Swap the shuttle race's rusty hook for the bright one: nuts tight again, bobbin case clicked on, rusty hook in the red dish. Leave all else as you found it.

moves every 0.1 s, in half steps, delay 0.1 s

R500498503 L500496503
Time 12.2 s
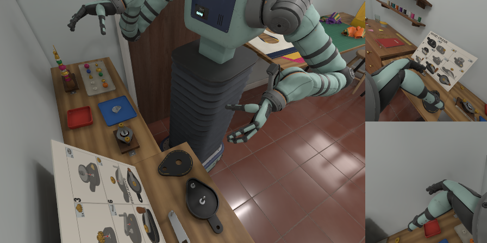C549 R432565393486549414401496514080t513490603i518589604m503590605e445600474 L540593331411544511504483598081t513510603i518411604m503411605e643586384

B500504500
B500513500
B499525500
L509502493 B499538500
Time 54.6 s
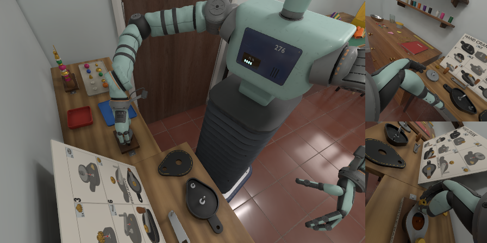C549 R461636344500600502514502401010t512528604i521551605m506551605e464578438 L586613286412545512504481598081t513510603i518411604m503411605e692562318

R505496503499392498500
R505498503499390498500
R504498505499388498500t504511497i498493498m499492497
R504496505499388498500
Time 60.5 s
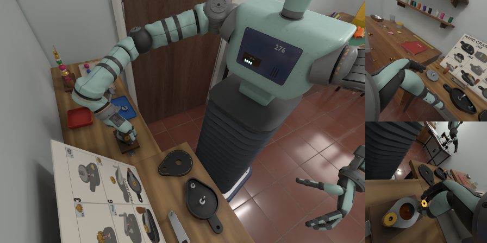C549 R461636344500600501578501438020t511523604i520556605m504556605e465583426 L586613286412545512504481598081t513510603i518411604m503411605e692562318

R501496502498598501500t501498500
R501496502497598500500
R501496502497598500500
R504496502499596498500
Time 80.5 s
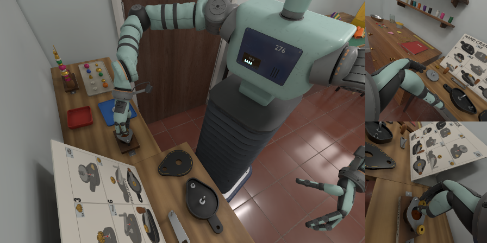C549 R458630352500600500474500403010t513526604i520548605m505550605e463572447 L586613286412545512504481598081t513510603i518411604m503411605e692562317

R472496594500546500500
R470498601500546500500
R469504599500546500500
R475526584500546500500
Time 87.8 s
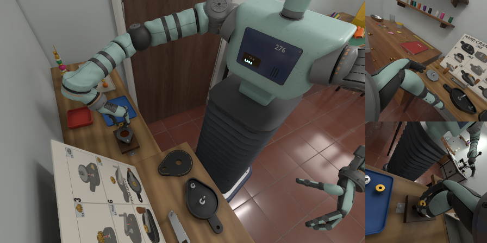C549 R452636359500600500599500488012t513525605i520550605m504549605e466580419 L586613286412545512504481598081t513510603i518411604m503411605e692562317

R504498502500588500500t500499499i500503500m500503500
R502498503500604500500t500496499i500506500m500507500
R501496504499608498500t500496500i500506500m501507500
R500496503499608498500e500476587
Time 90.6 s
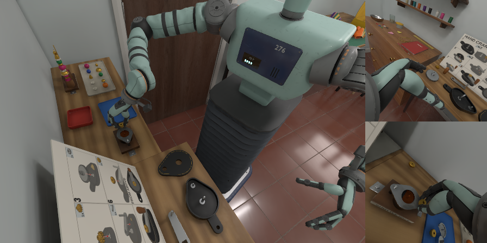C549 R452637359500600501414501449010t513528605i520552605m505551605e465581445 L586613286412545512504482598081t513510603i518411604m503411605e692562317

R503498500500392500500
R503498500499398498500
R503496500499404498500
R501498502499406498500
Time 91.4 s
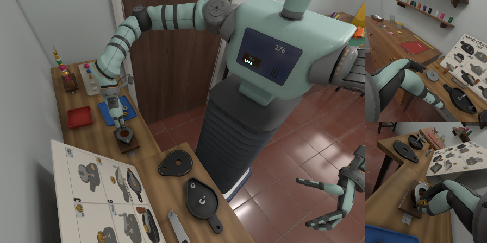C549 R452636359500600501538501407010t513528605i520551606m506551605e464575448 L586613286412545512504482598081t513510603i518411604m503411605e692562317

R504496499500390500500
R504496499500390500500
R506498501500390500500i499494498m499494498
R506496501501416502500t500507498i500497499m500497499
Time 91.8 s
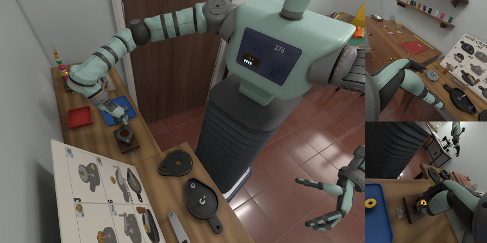C549 R452636359501600499597499475010t513527605i520550605m505550605e465581424 L585613286412545512504481598081t513510603i518411604m503411605e692562317

R504496502502458503500t500501500i500501500m500501500
R504498502502510503500t499500500m501502500
R502498503501560502500t500499500i500502500m500503500
R501498504500588500500t500499499i500503500m500503500e489498583
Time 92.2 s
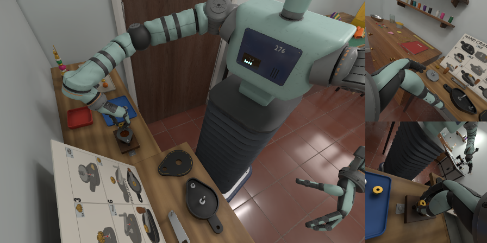C549 R452636359500600500596500471015t513524605i520551605m506552605e465581425 L586613286412545512504481598081t513510603i518411604m503411605e692562318

R501498504500596500500t500499499i500504500m500504500
R500498503500598500500t500496499i500506500m500505500
R500498503500598500500
R501498502500596500500t500498500m500503500
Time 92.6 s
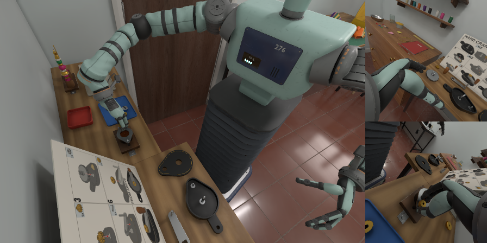C549 R452636359500600500559500419022t513522604i520556605m506556605e464579439 L586613286412545512504481598081t513510603i518411604m503411605e692562318

R501498502500596500500
R502498503500596500500
R502496503498592501500
R504496502498592501500
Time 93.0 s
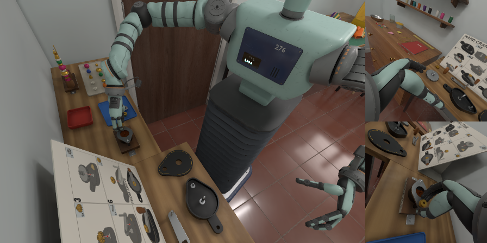C549 R452637360500600501482501402025t513520604i520558605m506558605e464571452 L586613286412545512504481598081t513510603i518411604m503411605e692562317

R500496500498596501500
R497496500498598501500
R497496500498598501500
R500496500500598500500t500506500i500494500m500495500
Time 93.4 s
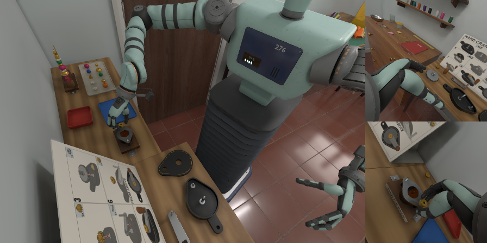C549 R452637359501600500427501432025t513520604i520558605m506558605e464575449 L586613286412545512504481598081t513510603i518411604m503411605e692562317

R501498502501598502500e498524427
R500496503502576503500i500494500m500495500
R500496500502536503500t500505500i500494500m500495500
Rt500504500i500496500m500495500
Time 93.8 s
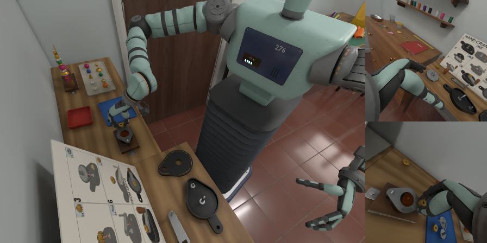C549 R452636359500600500401500486014t513526605i520553606m506554605e464580437 L586613286412545512504481598081t513510603i518411604m503411605e692562317

Rt500501500i500498500m500499500
R501498504t501506498i499497498m500498498
R501498504500476500500t501511496i499494497m499495497
R500498503499432498500t501509497i499495498m499496498
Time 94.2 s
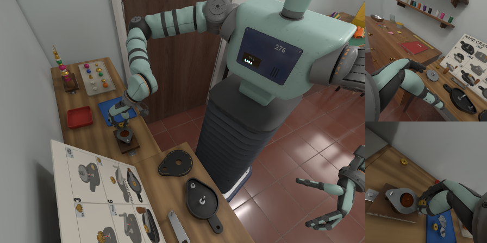C549 R452636359500600500402500480011t513528604i520551605m506552605e464580437 L586613286412545512504481598081t513510603i518411604m503411605e692562317

R500496503499400498500t500509497i499494498m499495498
R501496504500390500500t500510496m500495498
R501496504500392500500t500512496i498493498m500494498
R500496503499398498500
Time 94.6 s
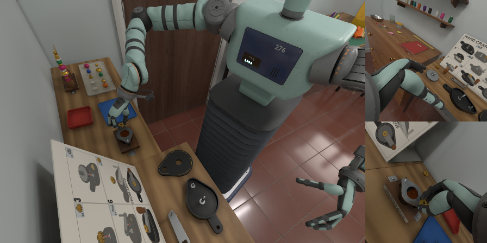C549 R452637359500600501436501423010t513529604i521551605m505552605e464576448 L586613286412545512504482598081t513510603i518411604m503411605e692562317

R500496503499402498500t500510497
R498496501497406500500
R498496501497408500500
R498496501497402500500
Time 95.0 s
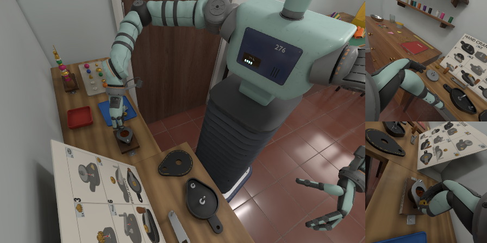C549 R452636360500600501513501401010t513528604i520550605m505552605e464572450 L586613286412545512504481598081t513510603i518411604m503411605e692562317

R500496500499396498500
R500496500499392498500
R503496500499390498500
R503496500500390500500
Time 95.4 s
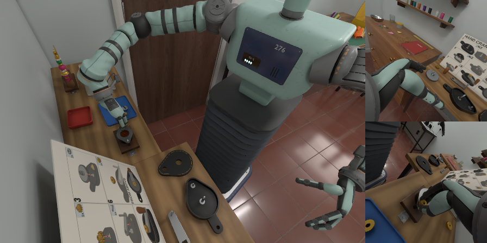C549 R452636360500600500581500441010t513527604i520550605m505551605e464579434 L585613286412545512504481598081t513510603i518411604m503411605e692562317

R503496500500392500500t500510497i499495498m500496498
R503496500501424502500t500505499i500498500m500498500
R504496499501468502500t500501500i500501500m500501500
R504496502501522502500t500499500i500502500m500502500e494494518
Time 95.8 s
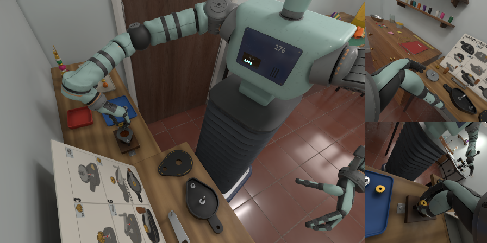C549 R452636359500600500600500492012t513526605i520550605m505551605e466580419 L585613286412545512504481598081t513510603i518411604m503411605e692562317

R502498503501570502500i500502500m500503500
R500498503501594502500t499499499i500503500m500504500
R500496503500598500500t500498499i500505500m500505500
R500496503500598500500t500496499i500506500
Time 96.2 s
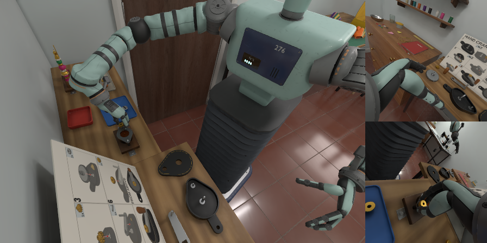C549 R452636359500600501583501444017t512524604i520552605m505554605e464579431 L586613286412545512504481598081t513510603i518411604m503411605e692562318

R501496502500598500500t500497500e500474577
R500496500498598501500
R498498501498598501500m501501500
R501498502497594500500
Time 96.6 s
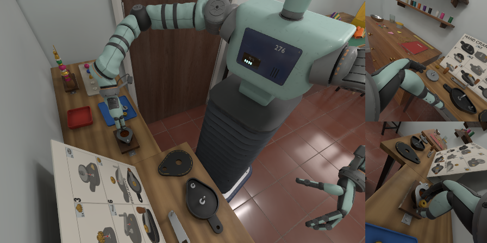C549 R452637359500600502513502401024t512520604i520558605m505558605e464571449 L586613286412545512504481598081t513510603i518411604m503411605e692562317

R504496502497588500500
R504496502500590500500
R500496500498594501500
R497496500498598501500
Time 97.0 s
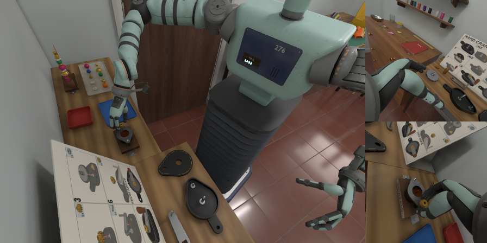C549 R453637360501600501447501415025t512520604i520558605m506558605e464571450 L586613286412545512504481598081t513510603i518411604m503411605e692562317

R497496500498598501500i500499500
R498496501500598503500t500505500i500495500m500496500
R500496503501598502500
R501496502501572502500i500495500m500496500
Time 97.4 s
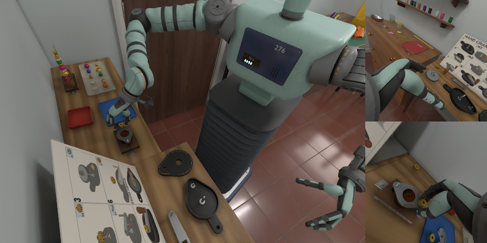C549 R452636359501600499407501464021t512522604i520555605m506556605e463576443 L586613286412545512504481598081t513510603i518411604m503411605e692562317

R501498502501532502500t500504500i500495500m500496500
Rt500503500i500499500m500496500
Rt500504500m499500500
Rt500504500m500501500
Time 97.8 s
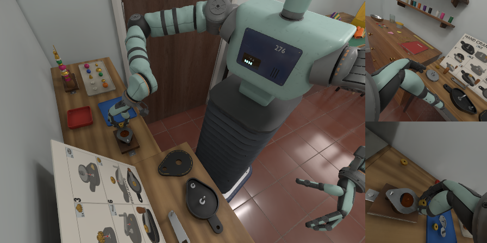C549 R452636359500600499401500487014t513527604i520553606m506553605e463578436 L586613286412545512504481598081t513510603i518411604m503411605e692562317

R500498503502472499500t500503499i500495499m500498499
R498496501502428499500t501507498i499492498m500494498e498478552
R500496503500398500500t501510496i499491497m499493497
R501498504498390501500t501512496
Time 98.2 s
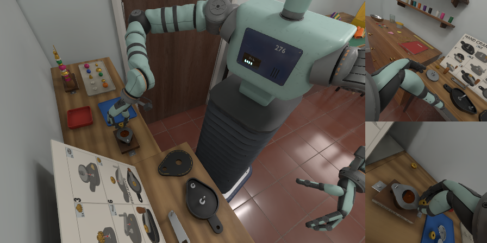C549 R452636359501600501411501453011t513527604i520551605m506552605e463576441 L586613286412545512504481598081t513510603i518411604m503411605e692562317

R501496504497394500500
R500496503499400498500m500495498
R501496502499406498500
R498496501498410501500
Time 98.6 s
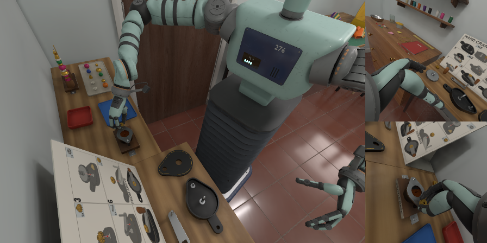C549 R452636360500600502479502402010t513529604i520551605m505552604e464568451 L586613286412545512504481598081t513510603i518411604m503411605e692562317

R498496501498412501500e501528489
R500496500499406498500
R500496500498398497500
R503496500497392500500
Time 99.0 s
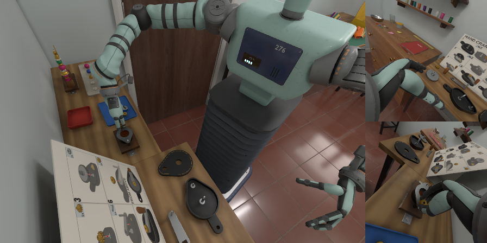C549 R452636360500600501548501412010t513528604i520550605m505552604e464576444 L586613286412545512504481598081t513510603i518411604m503411605e692562317

R503496500498390501500
R503496500500390500500
R503496500500390500500t499510497i499494499m500495499
R504496499501420502500t500505499i499498500m500498500
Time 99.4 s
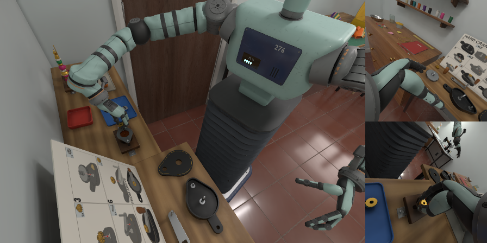C549 R452636360501600499597499477010t513528604i520550605m505551604e465580423 L585613286412545512504481598081t513510603i518411604m503411605e692562317

R504496499502462503500t500501500i500501500m500501500
R504496502501516502500t500500499i500502500m500502500
R502496503503566500500t500500499i500502500m500503500e489496560
R501498504503592500500t499500499i500503500m500504500
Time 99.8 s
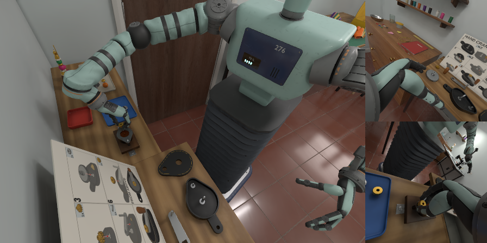C549 R452636359500600500595500470015t513524604i520551605m505553605e464579425 L586613286412545512504481598081t513510603i518411604m503411605e692562318

R501498504500598500500t500498500i500504500m500505500
R500496503498598501500i500504500m500503500
R500498503500598500500m500501500
R500498500500598500500t500498500i500503500m500501500e501464563
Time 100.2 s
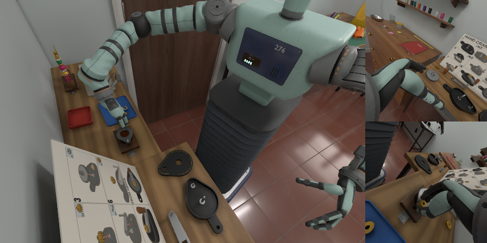C549 R452636360500600501550501413021t513523604i520556605m505557605e464577444 L586613286412545512504482598081t513510603i518411604m503411605e692562317

R500498500498598501500
R501496502498594501500
R504496502499588498500t500499500
R504496502499588498500
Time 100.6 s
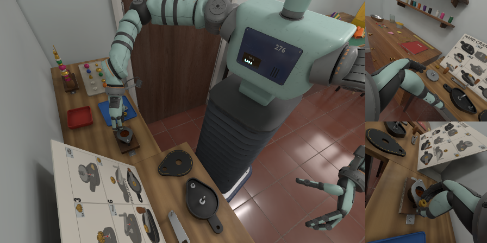C549 R452636360500600501481501402023t513521604i520558605m505558605e464568451 L586613286412545512504481598081t513510603i518411604m503411605e692562317

R501496502498594501500
R497496500498598501500
R497496500498598501500
R500496500501598502500t500505500i500495500m501496500
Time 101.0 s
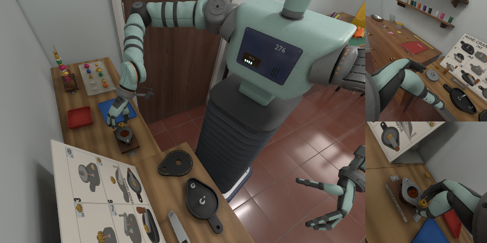C549 R452636360501600500421501439024t513521604i520558605m505558605e464573446 L586613286412545512504481598081t513510603i518411604m503411605e692562317

R500496500501598502500
R501496502501576502500i500495500
R500498503502536503500t500504500i500495500m500496500
R500498503t500504500i500495500m500496500
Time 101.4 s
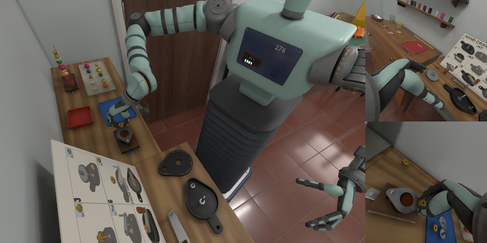C549 R452636359500600500401500487014t513526604i520552605m506553605e463578436 L586613286412545512504481598081t513510603i518411604m503411605e692562317

Rt500499500m500496500
Rt500502499i499498499m499500500
Rt500507498i498496499m499498499
R502498503500492500500t501513496i498494498m499496498
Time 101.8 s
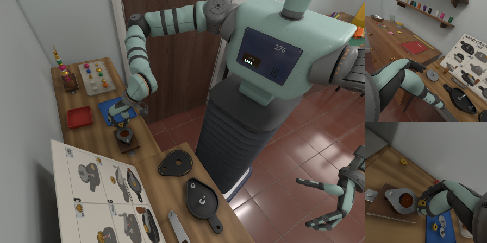C549 R452636359500600500401500487013t513526604i521551606m505552605e463578435 L586613286412545512504481598081t513510603i518411604m503411605e692562317

R502498503499454498500t501511497
R500498503500414497500t501508498i499494498
R501496504500394500500t500509497e501470568
R501498504499390498500t500511497i499493497m500495498
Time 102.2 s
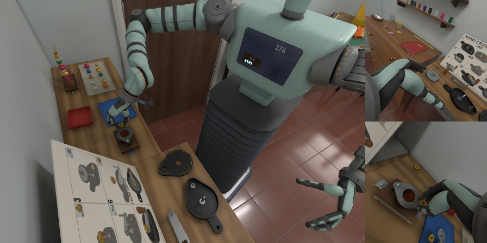C549 R452636359500600501422501438011t513528604i520551606m505552605e464574446 L586613286412545512504482598081t513510603i518411604m503411605e692562317

R502498503499396498500i499492497
R501498502497404500500t500510497
R501498502497410500500
R498496501500412500500
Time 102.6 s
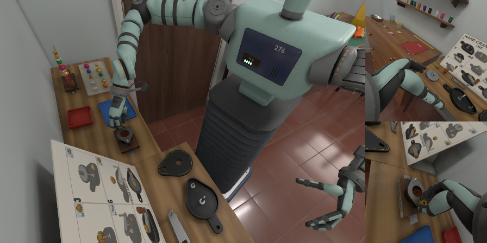C549 R452636360500600501477501403010t513528604i521550605m505552605e464569451 L586613286412545512504481598081t513510603i518411604m503411605e692562317

R498496501500410500500e501536479
R500496500499402498500
R503498500498394497500
R503498500497390500500
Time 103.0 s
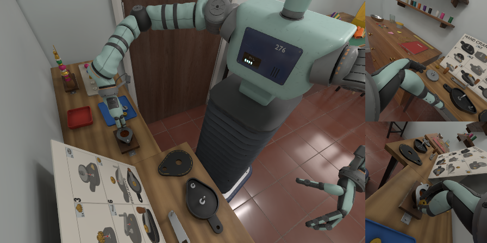C549 R452636360500600501546501411010t513528604i521550605m505552605e464574446 L586613286412545512504481598081t513510603i518411604m503411605e692562317

R503496500498390501500
R503496500500390500500
R504496499501400502500t501508498i499496499m500496499
R506496501501436502500t500503500i500499500m500499500
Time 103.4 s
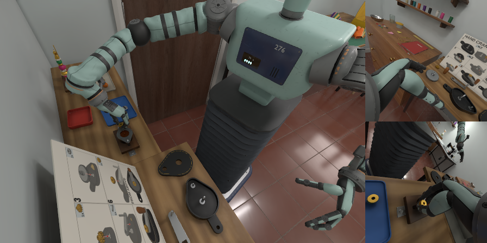C549 R452636359500600499598500482010t513527604i520549605m505551605e465579422 L585613286412545512504481598081t513510603i518411604m503411605e692562317

R504496502501484502500t500501500i500501500m500501500
R502498503501538502500t499500499i500502500m500503500
R502498503503578500500t499500499i500503500m500504500e488496571
R501498502503594500500t500499499i500504500m500504500
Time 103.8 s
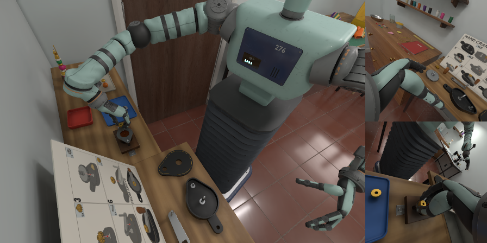C549 R452636359500600500593500463015t512524605i521551605m505553605e464579427 L586613286412545512504481598081t513510603i518411604m503411605e692562318

R500498503500598500500t501497500i500506500m500505500
R500496503498598501500t501496500i500506500
R500496503498598501500
R501498502500598500500t500499500
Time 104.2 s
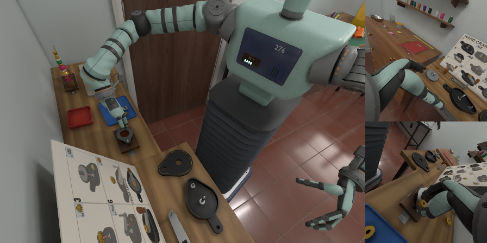C549 R452636359499600501552501414023t513521604i521557605m505557605e464577442 L586613286412545512504481598081t513510603i518411604m503411605e692562317

R501498502500596500500
R501496502498592501500
R503496500497588500500
R503496500499590498500
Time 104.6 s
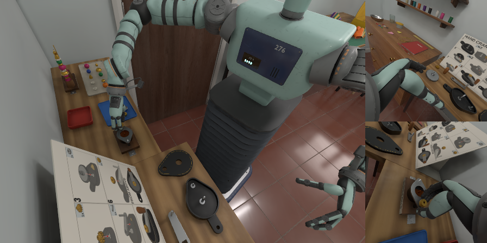C549 R452636360500600501475501403024t513521604i521558605m505558605e464569451 L586613286412545512504481598081t513510603i518411604m503411605e692562317

R500496500498596501500
R499496498500598503500
R498496501500598503500t500502500i499498500m501499500
R498496501500598503500t500505500i499495500m501496500e496520434
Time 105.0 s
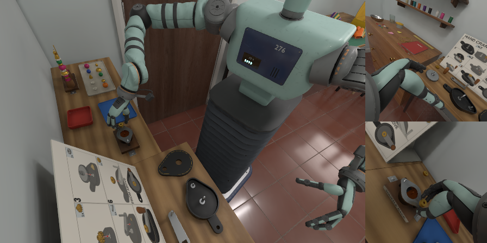C549 R452636359501600501422501437024t513521604i521558605m505558605e464573448 L586613286412545512504481598081t513510603i518411604m503411605e692562317

R501496502501594502500
R501496502501560502500t500504500i500495500m500496500
R501498502501522502500t500504500i500495500m500496500
Rt500504500i500495500m500496500
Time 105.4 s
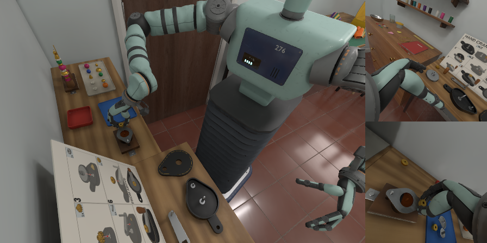C549 R452636359500600500401500487014t513526604i520553605m506553605e463577435 L586613286412545512504481598081t513510603i518411604m503411605e692562317

Rt500504500i500501500m500501500
R501498504502496499500t500503499i500498499m500499499
R500498503502458499500t501508497i499495498m499496498
R500498503500416500500t501512495i499491497m499493497
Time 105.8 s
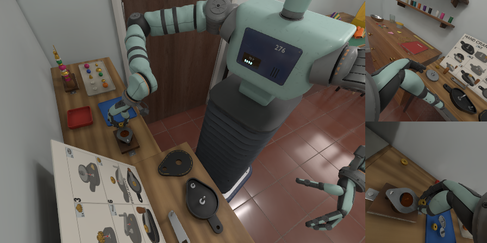C549 R452636359500600500402501482013t513527605i520553605m506553605e463577435 L586613286412545512504481598081t513510603i518411604m503411605e692562317

R501498504499394498500t501512496i499493498
R500498503499390498500i499493498m500495498
R500496503497396500500
R501496502498402501500t500511497
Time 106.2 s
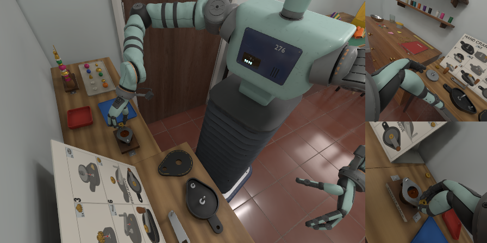C549 R452636359501600501442502418010t514529604i520551605m505552604e464573449 L586613286412545512504482598081t513510603i518411604m503411605e692562317

R501498502500408500500
R500496500499412498500
R498496501497412500500e499532480
R501496502497402500500
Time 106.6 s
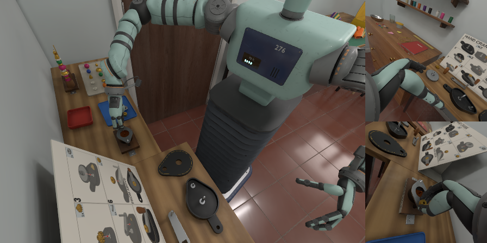C549 R452636360500600501516501401010t513528604i520551605m505552604e464571449 L586613286412545512504481598081t513510603i518411604m503411605e692562317

R501498502499394498500
R503498500499390498500
R504496499498390501500
R504496499498390501500
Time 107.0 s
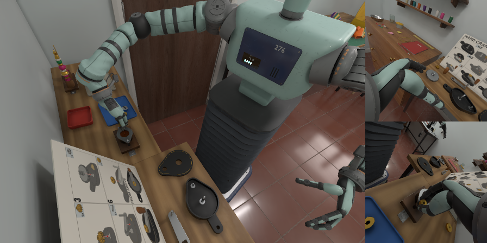C549 R452636360500600500577500436010t513528604i520550605m505552604e464578438 L585613286412545512504481598081t513510603i518411604m503411605e692562317

R506496501501396502500t500509497i499496499m500496499
R506498501501432502500t500503499i500499500m500499500
R504500502501478502500t500501500i500501500m500501500
R502500503503538500500t499500500i500502500m500503500
